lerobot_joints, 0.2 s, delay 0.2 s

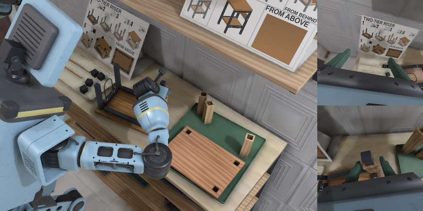R joints 115 58 -78 115 -125 63 49, 618 -242 125, 70 18 -69, 25 -97 0, 54. L joints 125 66 -43 124 77 -102 -132, 489 341 351, 76 0 -65, -1 -100 -1, 110. Torso joints 319. Base. Camera -161 -914 1158, 50 45 -74, 67 -74 1
{"right_j1.pos": 115.2, "right_j2.pos": 57.9, "right_j3.pos": -77.9, "right_j4.pos": 115.3, "right_j5.pos": -124.6, "right_j6.pos": 63.2, "right_j7.pos": 48.8, "right_grip.pos": 49, "left_j1.pos": 125.4, "left_j2.pos": 66.3, "left_j3.pos": -42.7, "left_j4.pos": 124.0, "left_j5.pos": 77.0, "left_j6.pos": -101.8, "left_j7.pos": -131.9, "left_grip.pos": 100, "t1.pos": 319.2, "forward.pos": 0.0, "left.pos": 0.0, "turn_left.pos": 0.0}

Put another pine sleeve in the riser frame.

{"right_j1.pos": 120.2, "right_j2.pos": 58.3, "right_j3.pos": -73.8, "right_j4.pos": 114.7, "right_j5.pos": -116.0, "right_j6.pos": 67.4, "right_j7.pos": 43.2, "right_grip.pos": 49, "left_j1.pos": 125.4, "left_j2.pos": 66.3, "left_j3.pos": -42.7, "left_j4.pos": 124.0, "left_j5.pos": 77.0, "left_j6.pos": -101.8, "left_j7.pos": -131.9, "left_grip.pos": 100, "t1.pos": 319.2, "forward.pos": 0.0, "left.pos": 0.0, "turn_left.pos": 0.0}
